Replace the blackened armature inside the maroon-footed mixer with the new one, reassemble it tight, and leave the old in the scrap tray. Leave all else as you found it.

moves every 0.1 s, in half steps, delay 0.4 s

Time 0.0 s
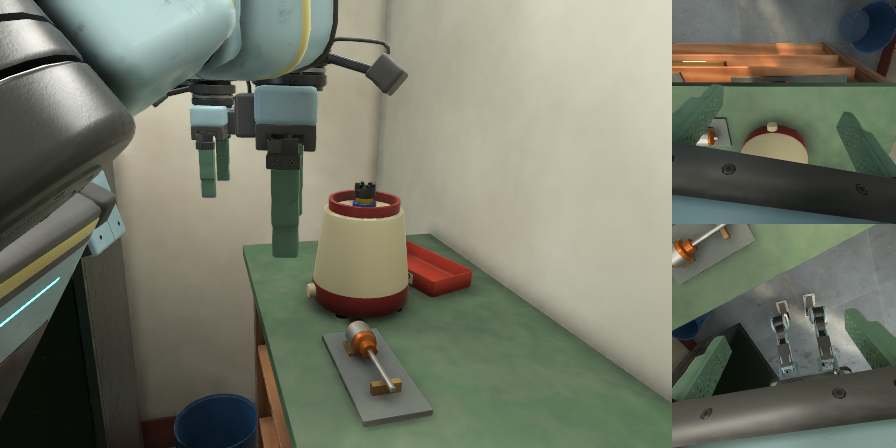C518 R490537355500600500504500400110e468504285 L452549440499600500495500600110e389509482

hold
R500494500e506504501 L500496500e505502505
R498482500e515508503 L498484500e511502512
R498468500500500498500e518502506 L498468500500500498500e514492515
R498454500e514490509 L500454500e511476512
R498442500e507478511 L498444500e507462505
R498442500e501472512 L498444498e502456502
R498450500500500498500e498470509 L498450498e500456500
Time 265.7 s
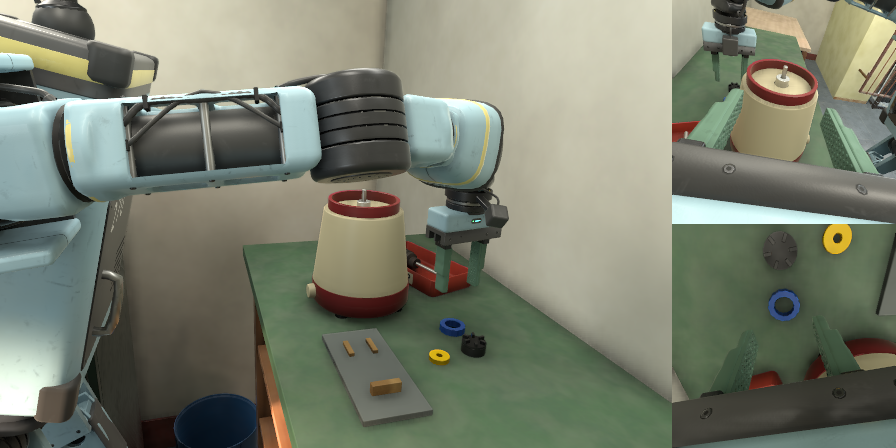C518 R551584424500600500410500456054e505515365 L508543484517517403401500483076e423544548

hold
R500514498 L501502487
R500528498 L504504472
R500538498 L509508449
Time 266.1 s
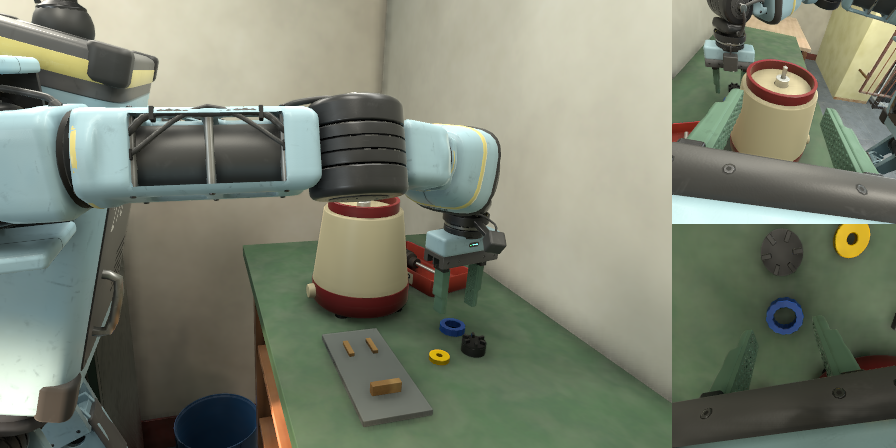C518 R551591424500600500411500455054e505519365 L507543484517517403401500483076e423544548

R502536500 L511508430
R500530500 L511510422
R500522500500500498460 L512510424
R502510500500500498460 L510506443
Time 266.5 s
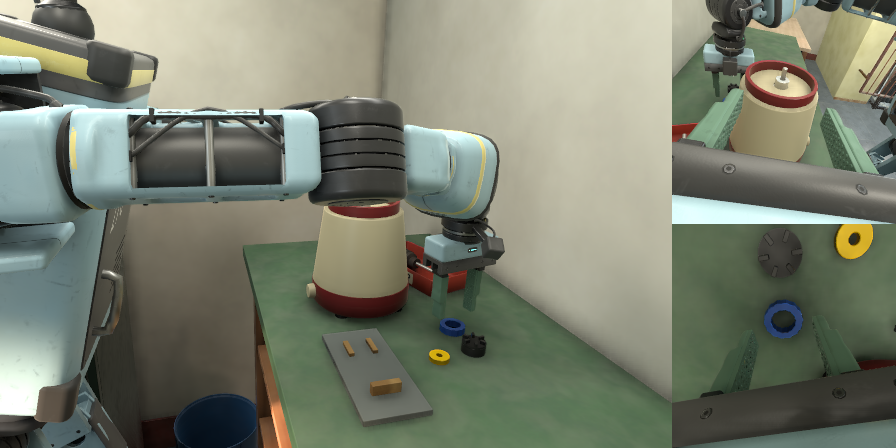C518 R551594424500600500411500455054e505521365 L508544482517517403401500483076e423545548

R500504500500500500460 L504504464
R500502500500500500490 L500502484
R498502500500500500490
R500502500500500500490
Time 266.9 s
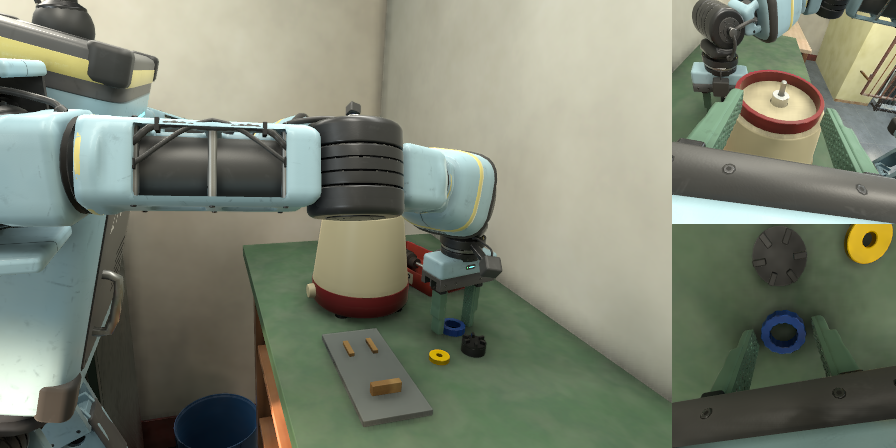C518 R551600424500600500411500455045e505525366 L510546466516517403401500483076e429548544

L502500502
hold
hold
hold
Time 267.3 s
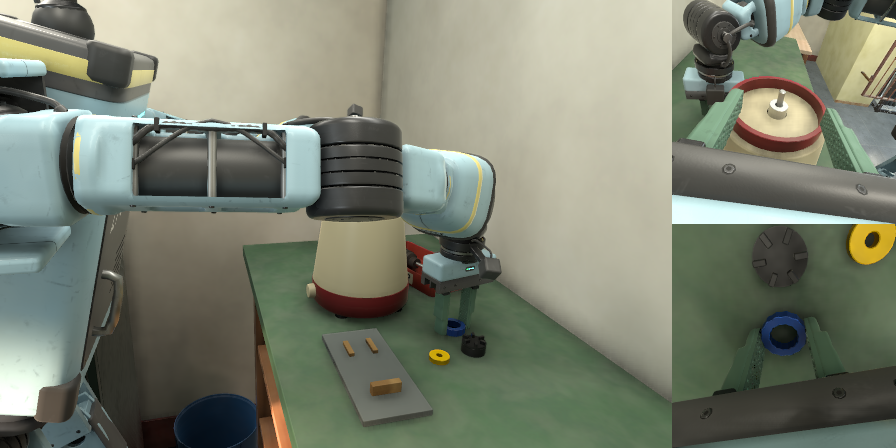C518 R551601424500600500411500455039e505525366 L510546461517517403401500483076e431549543

R500484498
R500464498500496500500
R502434500500480500500
R500414502498462502500
R500402502498444500500
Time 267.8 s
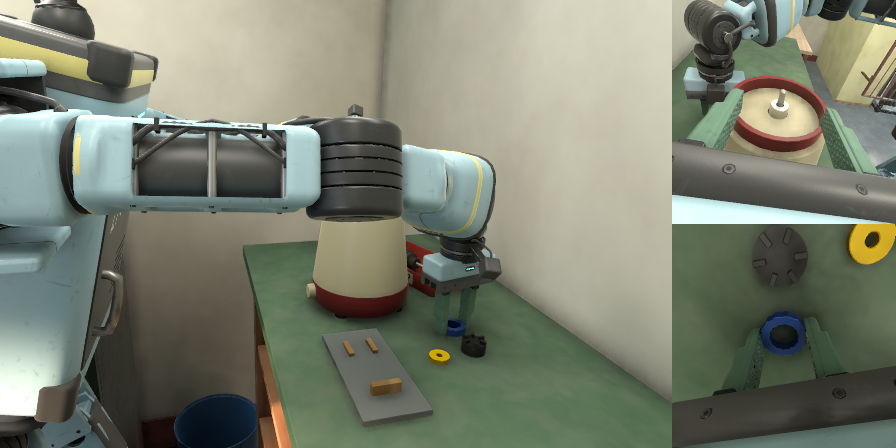C518 R551601424500600500411500455039e505525366 L511546461517517403401500483076e431549543

R498400500500430500500
R498398498500424500500
R496400501500424502500
R490410510498424500500e490454508
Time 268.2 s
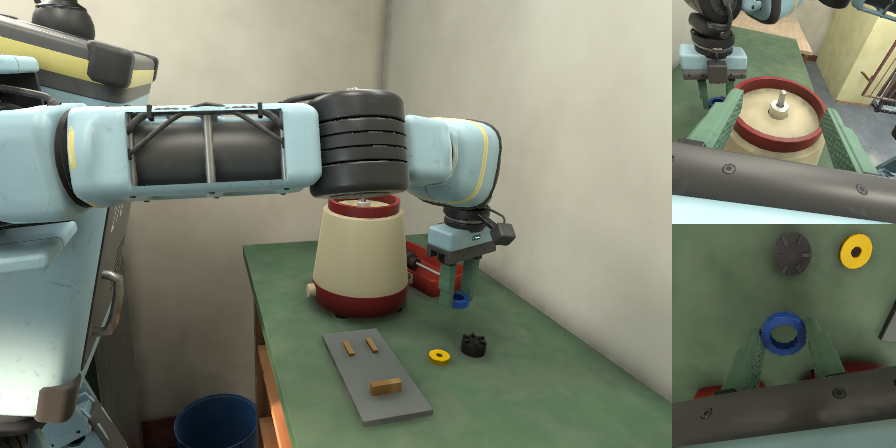C518 R551585424500600500421500438039e505518365 L511546461517517403401500483076e431549543

R480422519498424500500e489458513
R465434528500424500500
R455446537500424500500
R443464546498424500500
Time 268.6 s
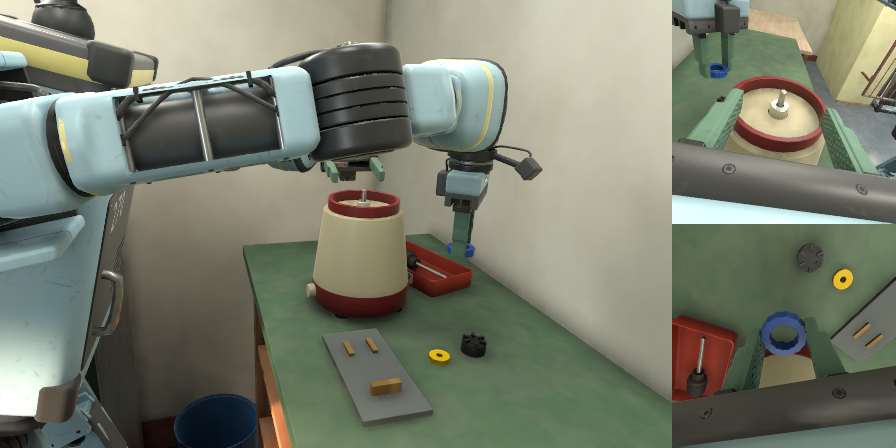C518 R551564424500600500466500406039e504508363 L511546461517517403401500483076e431549543

R433474556500424500500
R424482562500424502500
R420486565500424502500
R422488564500426500500
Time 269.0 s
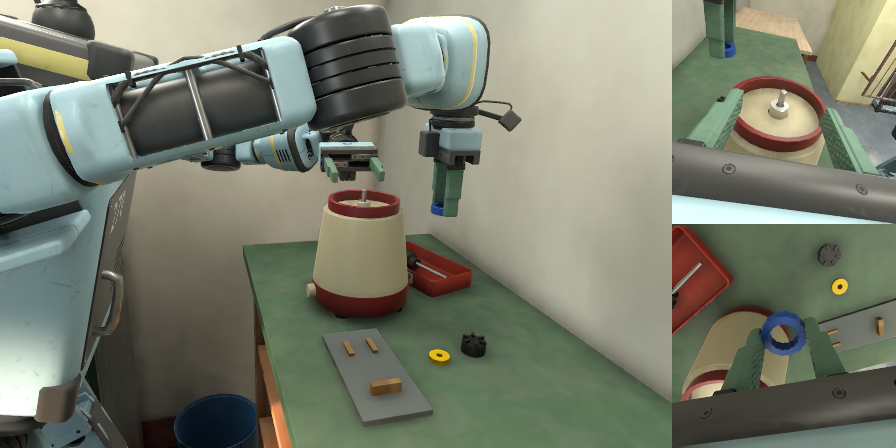C518 R543551431501600500522500402039e502501365 L511546461517517403401500483076e431549543

R425488560500430500500
R443490546500444500500e487490534
R464494531500464500500
R483498514500482500500
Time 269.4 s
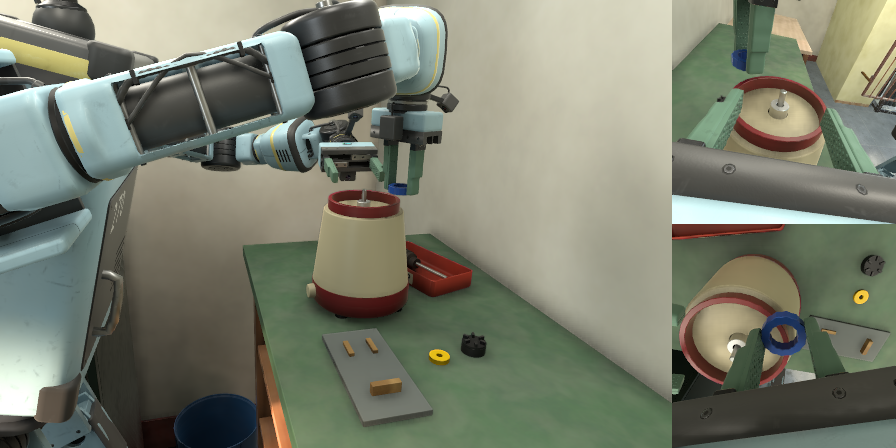C518 R526547444500600500571500429039e500499371 L511546461517517403401500483076e431549543

hold
hold
hold
R497506497500502502500 L500508492
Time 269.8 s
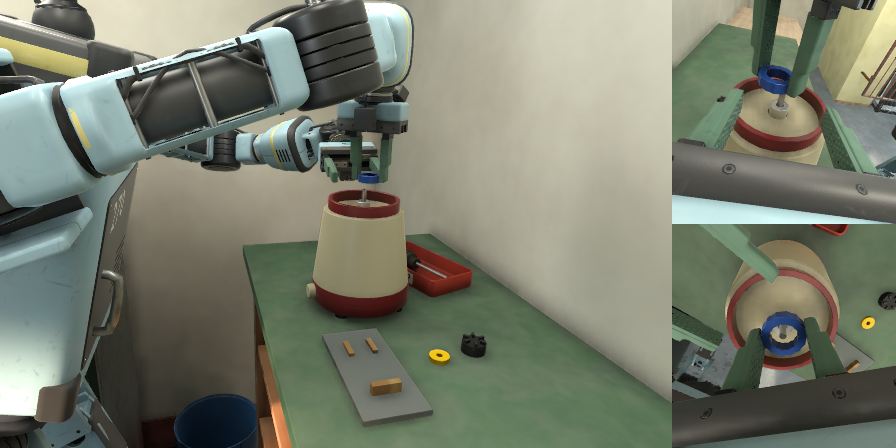C518 R516545453501600500591499459039e498497379 L511546461517517403401500483076e431549543

R496516493 L503518485
R495528489500504500500 L503520485500500502500
R495532487 L502518491
R494528491500502500500 L500516498
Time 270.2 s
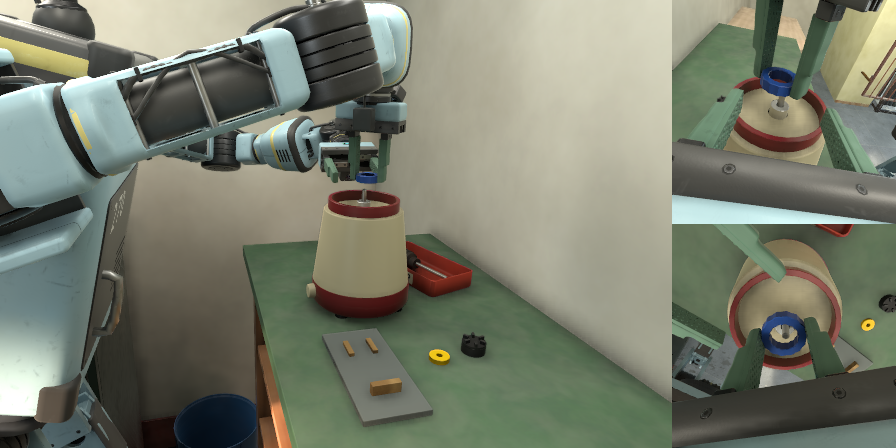C518 R515545453500600500592500460039e498497379 L511546461517517403401500483076e431549543

R497520495 L498516500
R498516500 L498514500
R500512502 L500520500
R500508502
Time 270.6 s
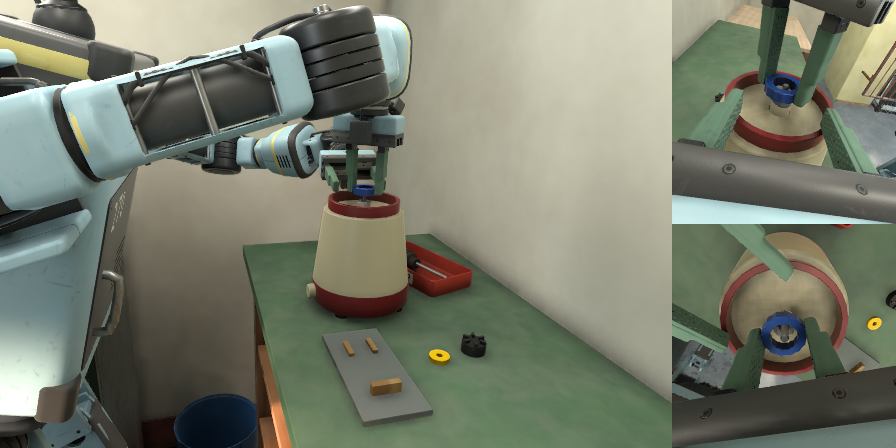C518 R514551451500600500591500458039e499499376 L511550458516518403401500483076e432550542

R502502500
hold
hold
hold
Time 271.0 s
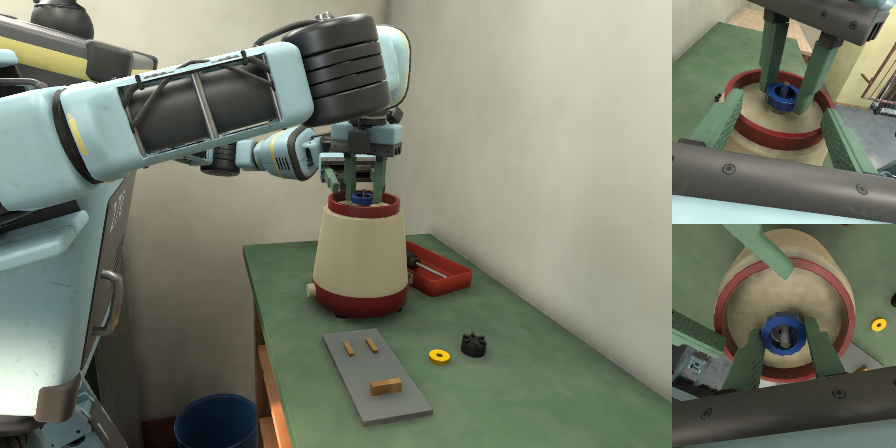C518 R514554451500600500591500458039e500501375 L511551458517516403401499483076e431551541

hold
R502498502
hold
R502498502
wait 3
R502506500
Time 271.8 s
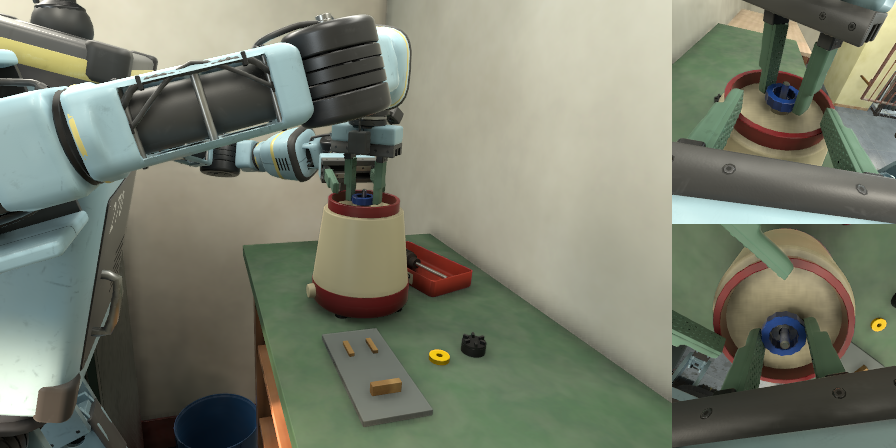C518 R514554451500600500591500458039e500501375 L511551458517515403401499483076e431552541

R502510500
R502508500
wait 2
R502502500500526500500
R502502500500554500500
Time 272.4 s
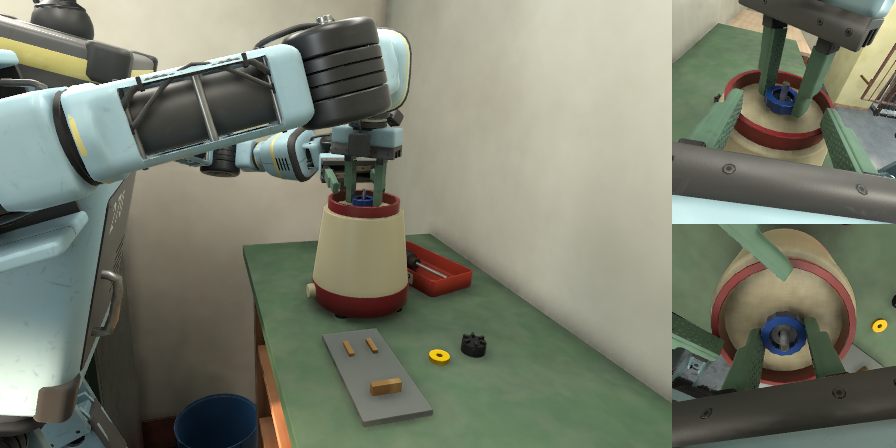C518 R514555451500600500591500458039e500502375 L511551458517515403401499483075e431552541

R502502500500580498500
R502502500500598500500e495480503
R502502500500606500500
R502502500498608500500
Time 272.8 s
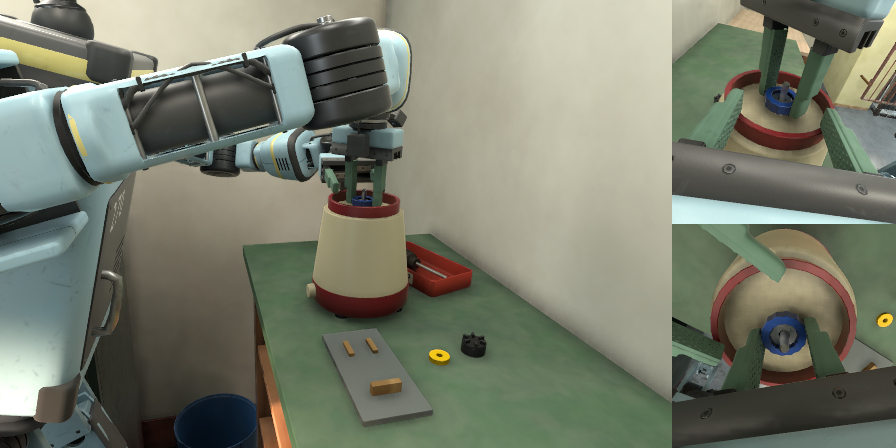C518 R514555451500600500584500447039e500502375 L511551458517515403401499483075e431552541

R502500500498608500500
R502500500500608500500
R502500500500608500500
R502500500498608500500e491480504
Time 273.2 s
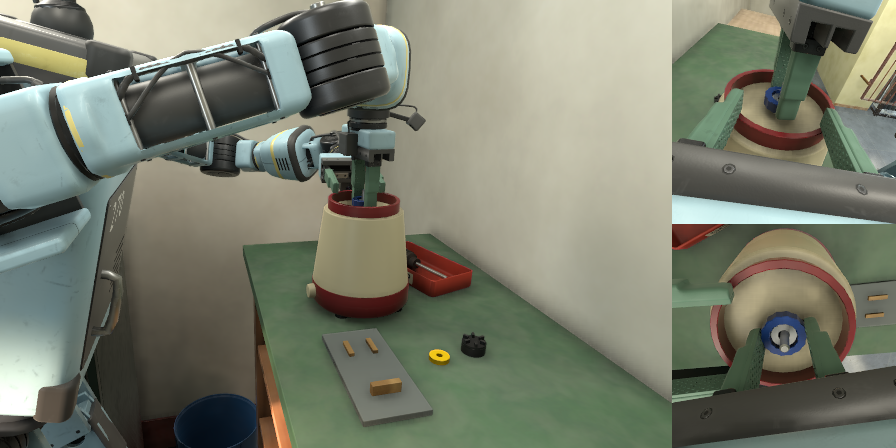C518 R514555451500600500529500404039e499499375 L511551458517515403401499483075e431552541

R502500500500608500500
R502500500500608500500
R502500500498608500500
R502500500500608500500e487474507
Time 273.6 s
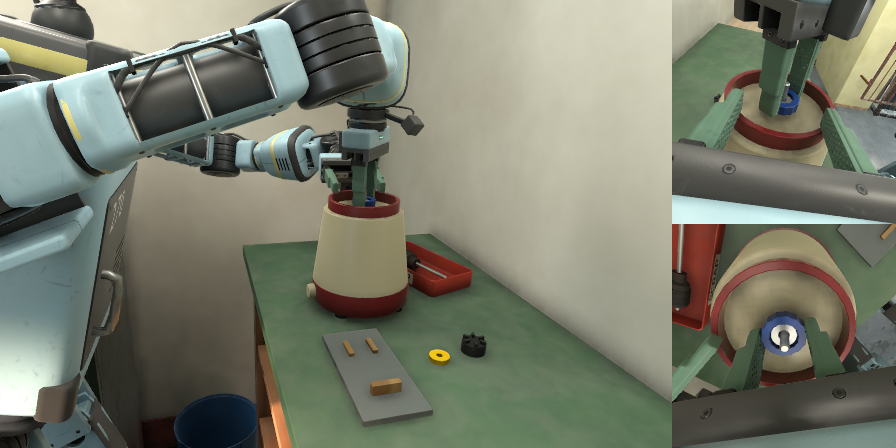C518 R514555451500600500451500413039e498496376 L511551458517515403401499483075e431552541

R502500500500606500500
R502500500500608500500
R502500500500608500500
R502500500500608500500
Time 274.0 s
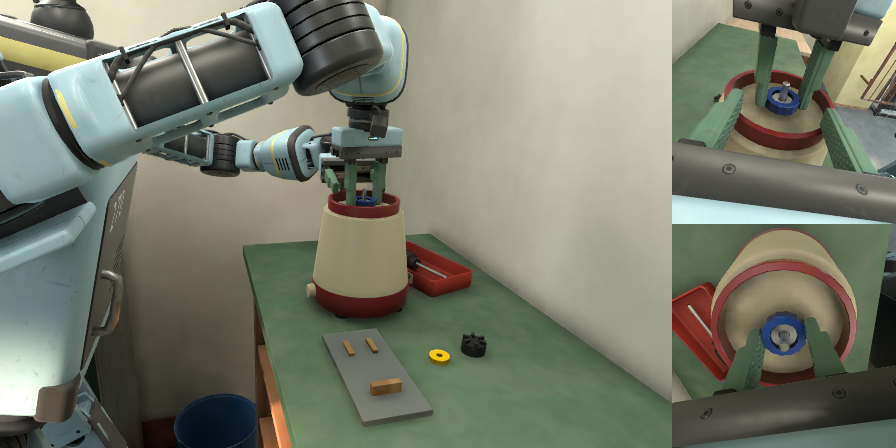C518 R514555451500600500403500474039e497492376 L511551458517515403401499483075e431552541

R502500500500608500500
R502500500500608500500e482474510
R502500500500606500500
R502500500500606500500
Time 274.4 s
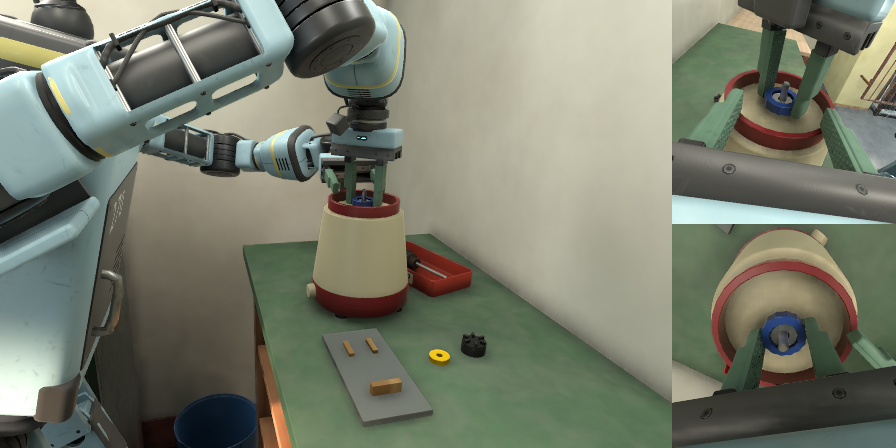C518 R514555451500600500414500551039e494488378 L511551458517515403401499483075e431552541

R502500500500608500500
R502500500500608500500
R502500500500608500500e477474515
R502500500500608500500
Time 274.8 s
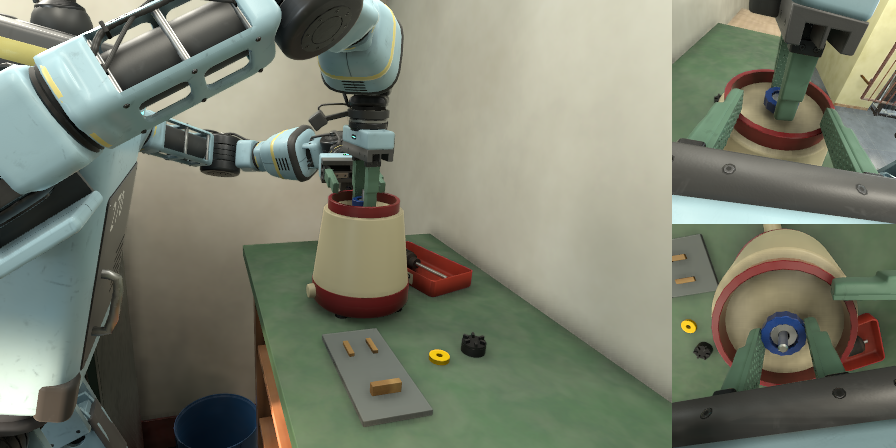C518 R514555451500600500476500597039e491483380 L511551458517515403401499483075e431552541

R502500500500608500500
R502500500500604498500
R502500500500588498500e489490505
R502500500500568500500e507504492
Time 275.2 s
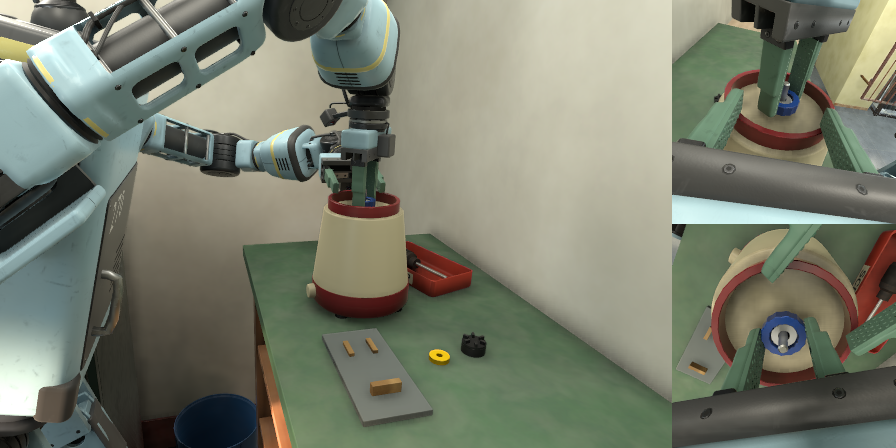C518 R514555451500600500553500585039e487478383 L511551458517515403401499483075e431552541

R502500500500538500500
hold
R502500500500502500500
hold
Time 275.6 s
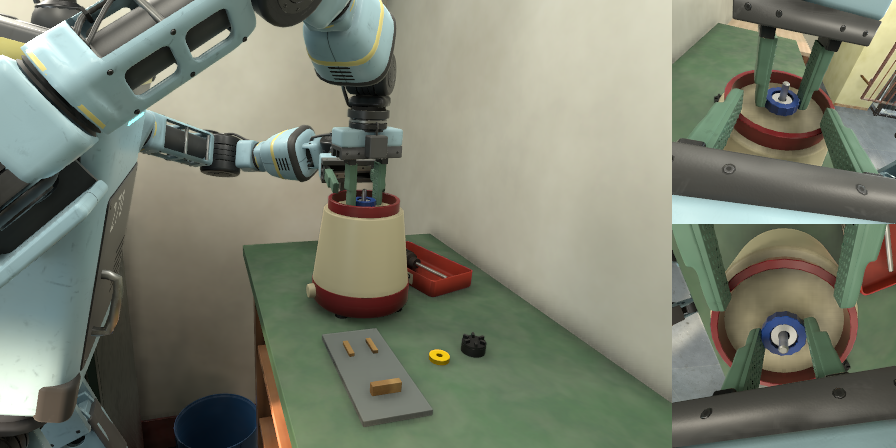C518 R514555451500600500595500531039e483475385 L511551458517515403401499483075e431552541

hold
R502500500500500498513
hold
hold
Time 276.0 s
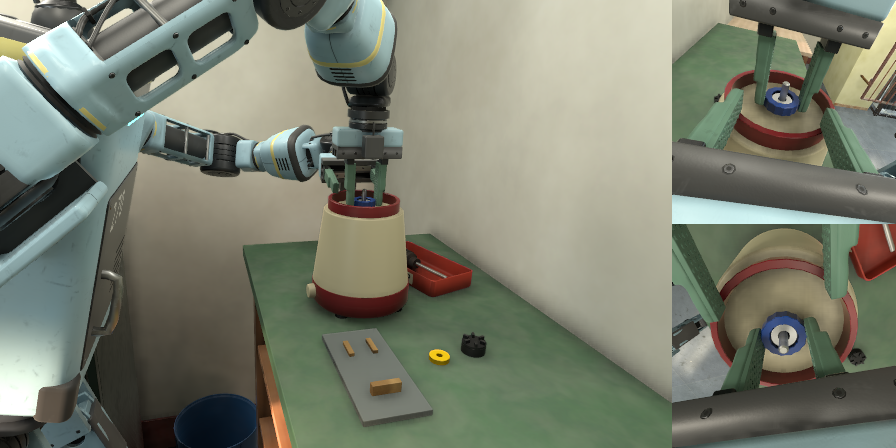C518 R514555451500600500598500520039e484476385 L511551458517515403401499483075e431552541

hold
R502500502500494500500
R502500502500472502500
R502502500500446502500
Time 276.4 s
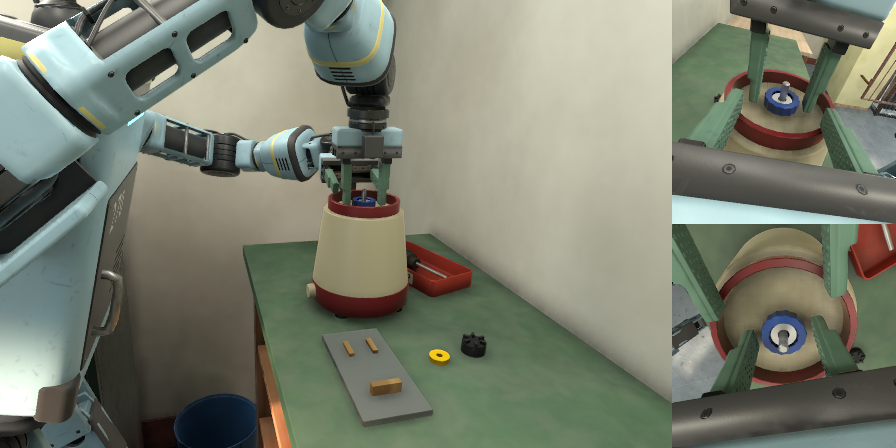C518 R514555451500600500598500520052e483475385 L511551458517515403401499483075e431552541

R502502500500418500500
R500500502500398500500
R500502502500390500500
R502502502500388500500
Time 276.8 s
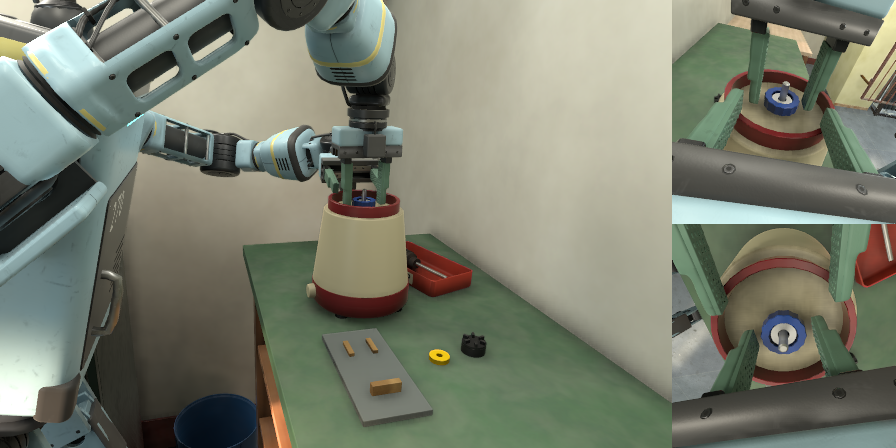C518 R514555451500600500594500534052e484476384 L511551458517515403401499483075e431552541

R502502500498386500500
R502500500498388500500
R502500502500388500500
R502502502500388502500
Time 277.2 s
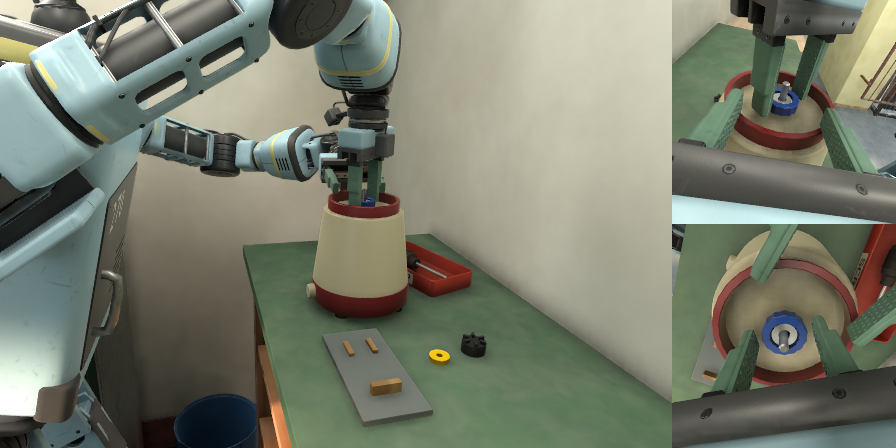C518 R514555451500600500546500589052e489480381 L511551458517515403401499483075e431552541

R500502500500386502500
R500502502500386500500e511518493
R502500502500388500500 Le498494502
R502502502500388500500
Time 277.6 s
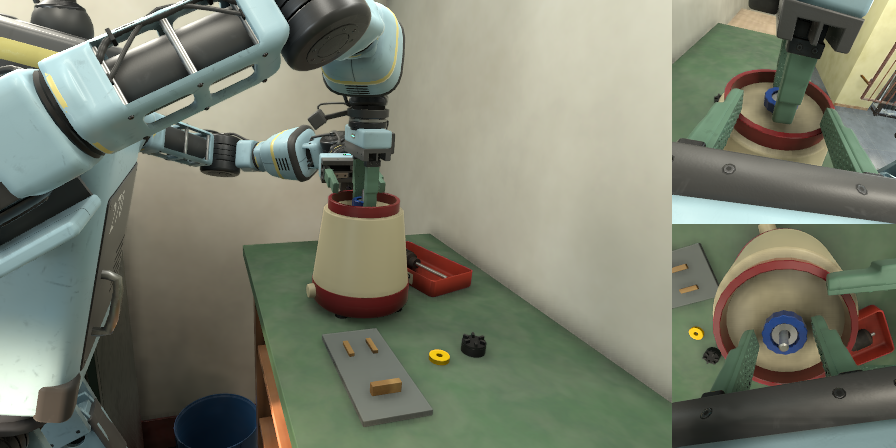C518 R514555451500600500465500594052e493486378 L511551458517515403401499483075e431552541

R502500502500388500500
R500502500500386500500
R502500500500386500500
R502502500498388500500
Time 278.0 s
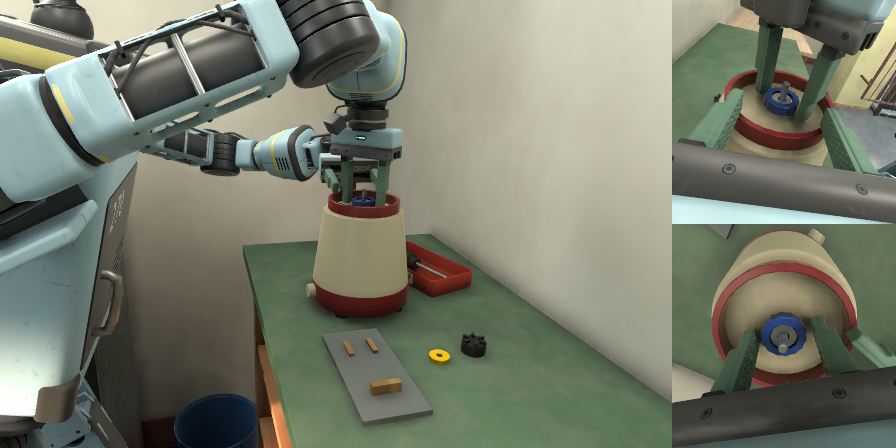C518 R514555451500600500407500537052e496490377 L511551458517515403401499483075e431551542

R502502502498388500500e504514501
R502502502500386502500
R500500502500386502500
R502502500500388500500
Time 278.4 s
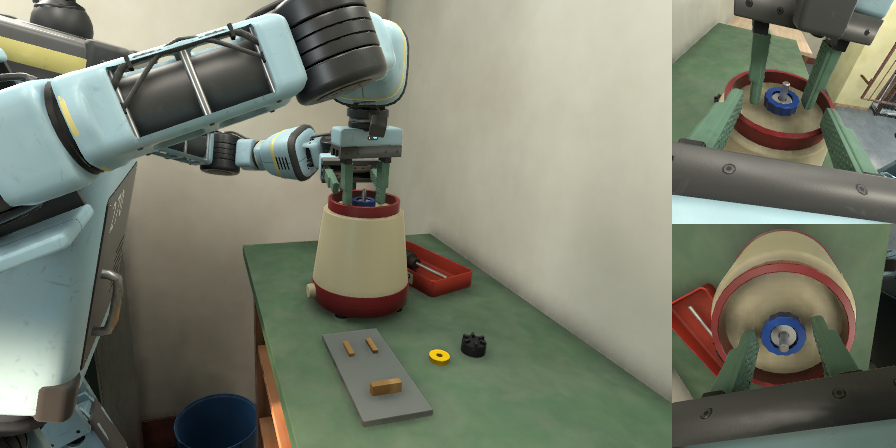C518 R514555450500600500410500456052e498495376 L511551458517515403401499483075e431551542

R502500502500388500500
R502502502500388500500e504510501
R500502502500386500500
R500500500500390500500
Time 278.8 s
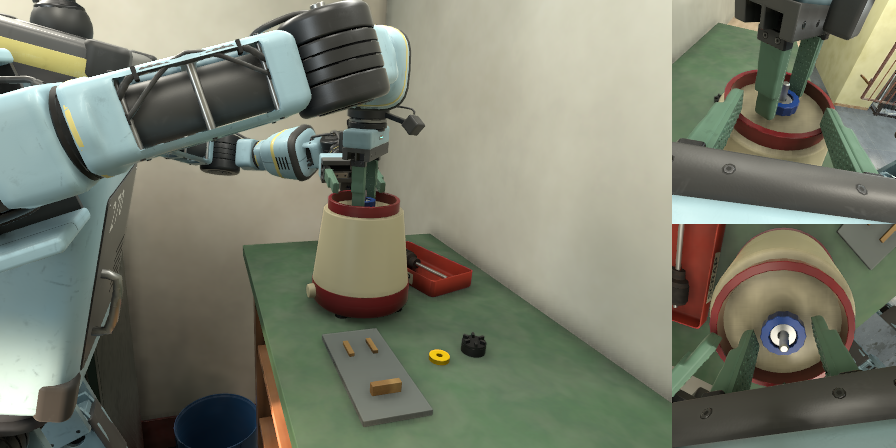C518 R514555451500600500473500404052e499499375 L511551458517515403401499483075e431551542

R502500500500406500500
R502502500498428500500
R502502502498460500500
hold
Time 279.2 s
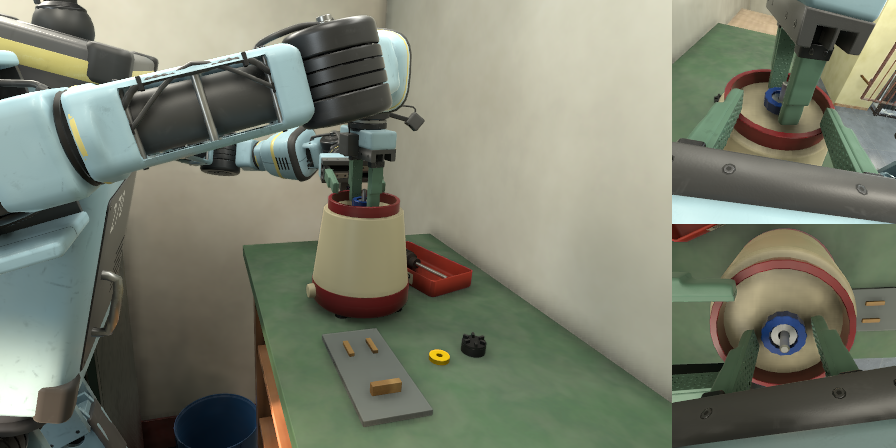C518 R514555451500600500553500415052e500502375 L511551458517515403401499483075e431551542

R502502500500498500500
R500500500500500500460
R502500502500500500460
R502500502500500500460
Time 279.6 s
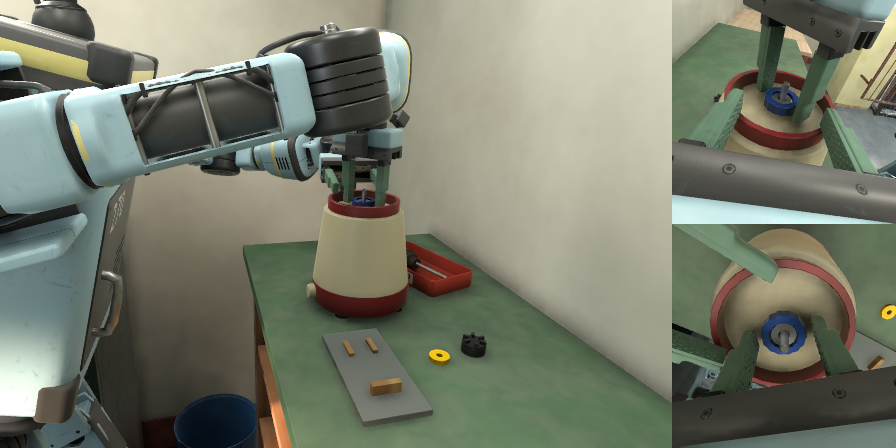C518 R514555451500600500584500445052e501504375 L511551458517515403401499483075e431551542

R502502502500502500460
R502502502500506500500
R502502502500526500500
R502502502500554500500
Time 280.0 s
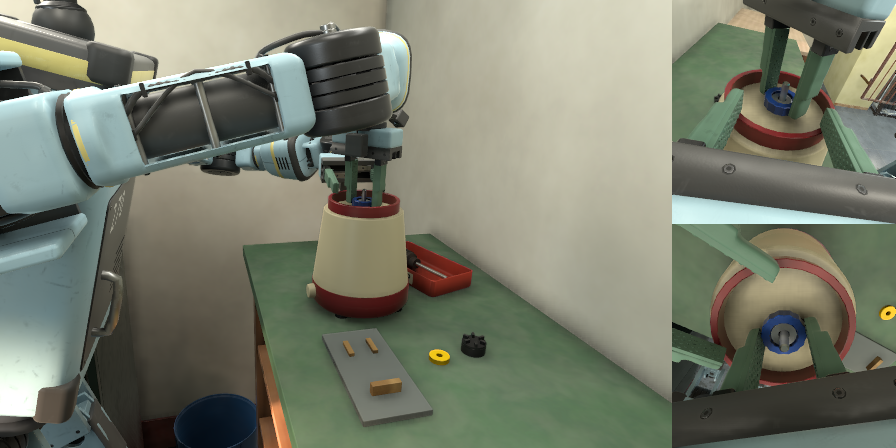C518 R514555451500600500584500446039e501504375 L511551458517515403401499483075e431551542

R502502502500582500500e496486499
R502502502500602500500
R502502500500612500500
R502502500500614500500
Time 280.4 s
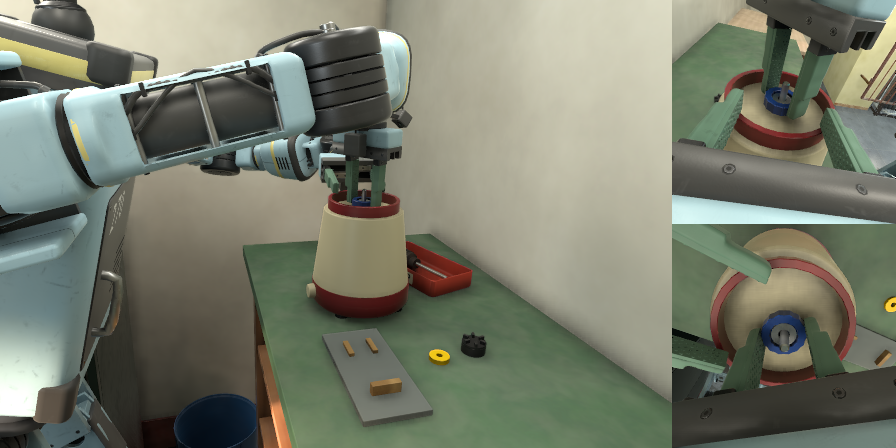C518 R514555451500600500576500435039e501504375 L511551458517515403401499483075e431551542

R502502500500612500500
R502502500500612500500e494480501
R502502500500614500500
R502502500500614498500
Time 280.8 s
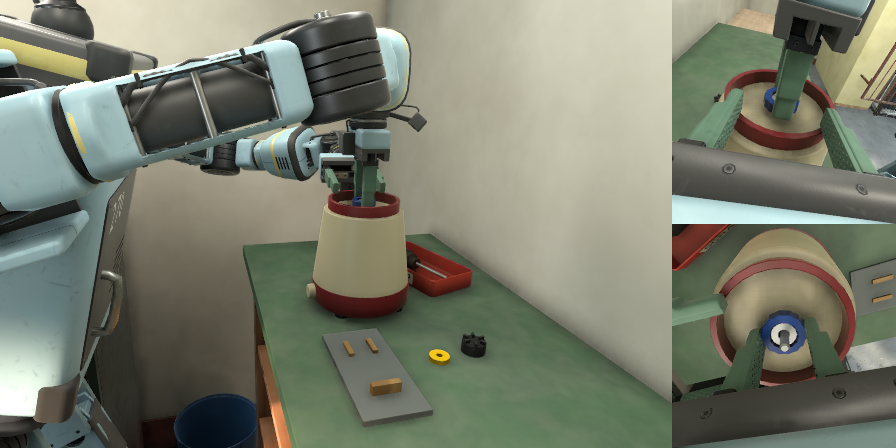C518 R514555451500600500510500401039e500501375 L511551458517515403401499483075e431551542

R502502500500612498500
R502502500500612500500
R502502500500614500500e490478502
R502502500500614500500
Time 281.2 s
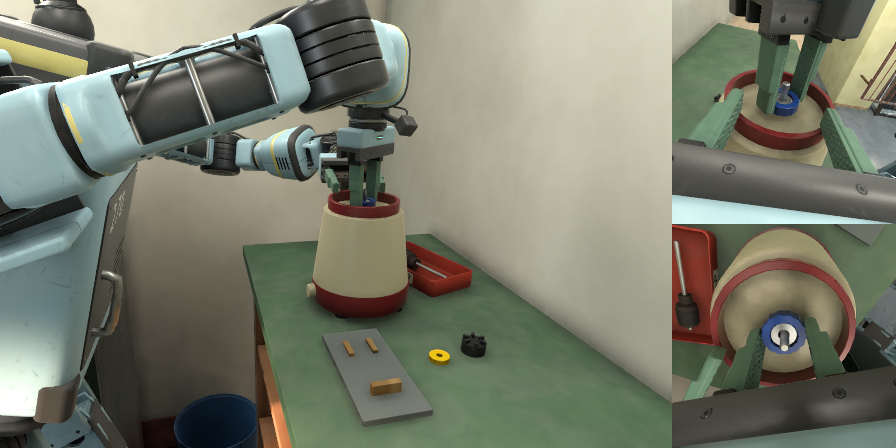C518 R514555451500600500433500426039e499497376 L511551458517515403401499483075e431551542

R502502498500612500500
R502502498500612498500
R502502498500614500500
R502502498500614500500e487476507
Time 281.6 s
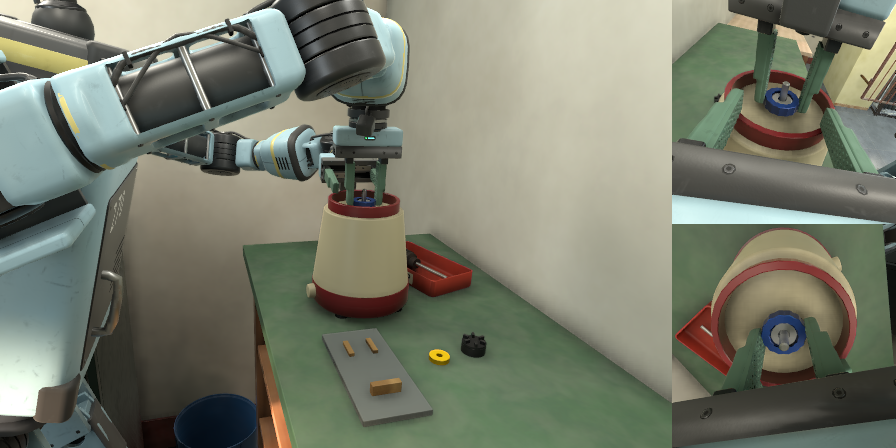C518 R514555451500600500400500500039e497494376 L511551458517515403401499483075e431551542

R502500498498612500500
R500500498498612500500
R500500498498614500500
R500500500500614500500e480472511
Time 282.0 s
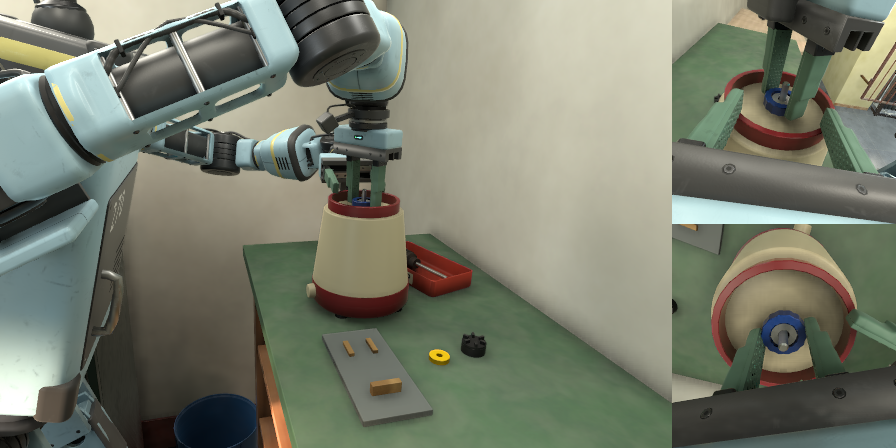C518 R514555451500600501433500574039e496490377 L511551458517515403401499483075e431551542

R500500500500612500500
R500500500498612500500
R502500500500614500500
R502500500500610500500
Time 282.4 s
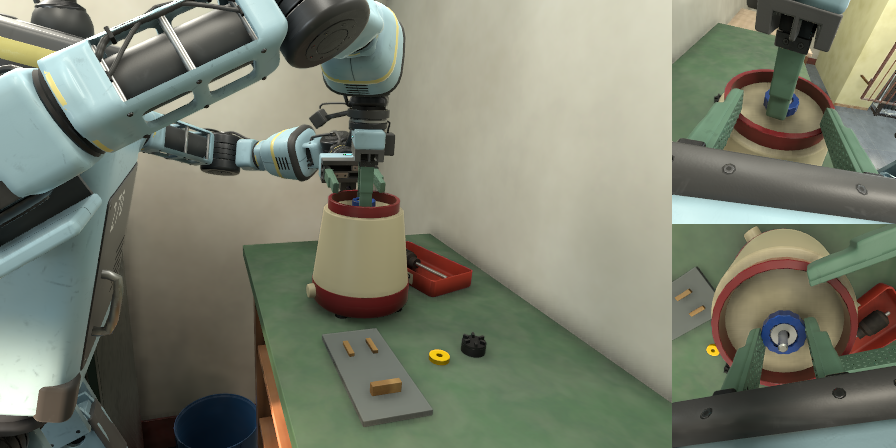C518 R514555451500600500510500600039e492485379 L511551458517515403401499483075e431551542

R502500500500594500500
R502500500500572500500
R502500500500540500500
hold
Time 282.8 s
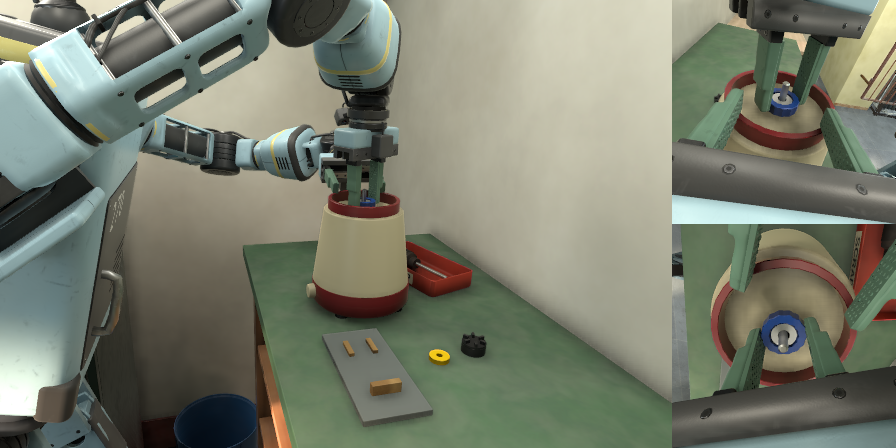C518 R514555451500600500580500560039e488480381 L511551458517515403401499483075e431551542

hold
hold
hold
R502500500500500500513
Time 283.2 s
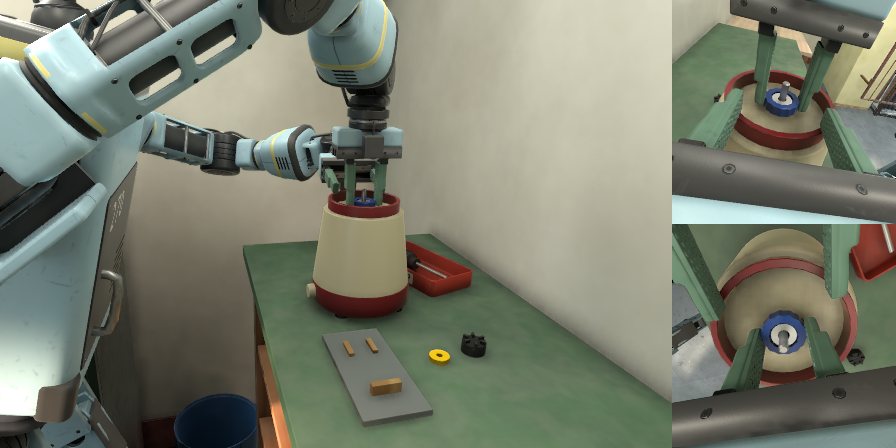C518 R514555451500600500598500520039e485477383 L511551458517515403401499483075e431551542

hold
hold
hold
R502502502500486500500
R502502502500460500500
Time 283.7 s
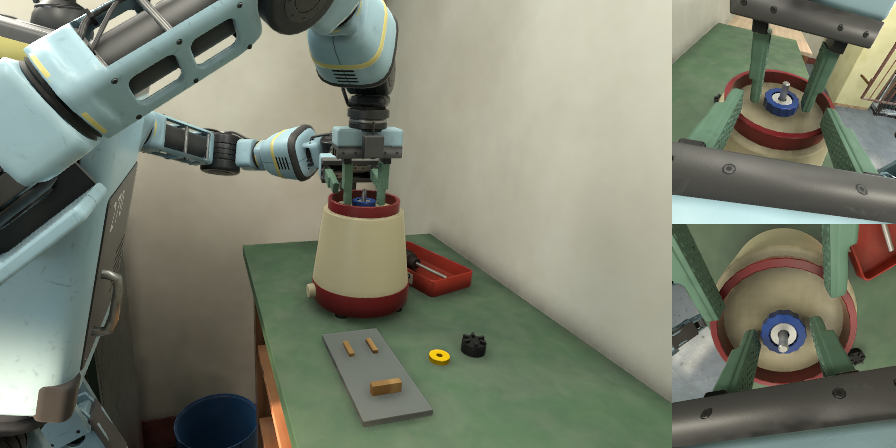C518 R514555451500600500598500520052e485477383 L511551458517515403401499483075e431551542

R500502500498430500500e511510493
R500502500498406500500
R500502502500392502500
R502500502500388502500
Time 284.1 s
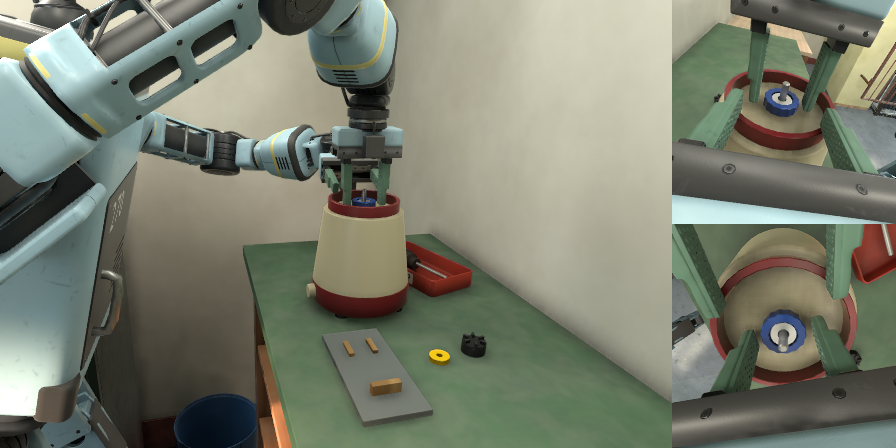C518 R514555451500600500596500528052e485477383 L511551458517515403401499483075e431551542

R502502502500388500500
R502500502500388500500
R502500500500386500500e515520493
R502502500500386500500
